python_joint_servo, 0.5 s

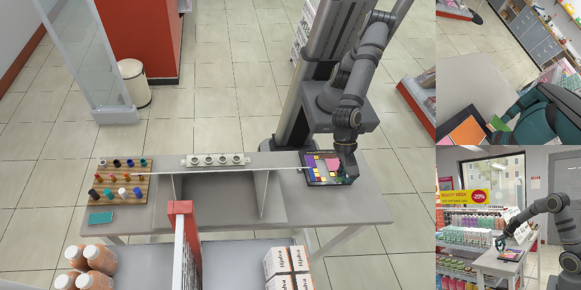R joints 22 12 -4 110 41 34 -66, 494 -129 905, 0 0 -100, 98 18 0, 6, tips 12 25 104, 13 51 105, 6 37 57. Torso joints 456. Base. Camera 879 -552 1631, -59 2 -81, 3 100 1
arm.servo_j([0.384, 0.203, -0.071, 1.917, 0.714, 0.596, -1.152])
arm.gripper.move(0.006)
arm.move_thumb(0.012, 0.025, 0.104)
arm.move_index(0.013, 0.051, 0.105)
arm.move_middle(0.006, 0.037, 0.057)
torso.move(0.456)
base.move(0.000, 0.000, 0.000)

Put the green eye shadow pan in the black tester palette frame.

arm.servo_j([0.378, 0.160, -0.104, 2.014, 0.699, 0.480, -1.044])
arm.gripper.move(0.000)
arm.move_thumb(0.013, 0.031, 0.103)
arm.move_index(0.013, 0.044, 0.104)
arm.move_middle(0.006, 0.037, 0.058)
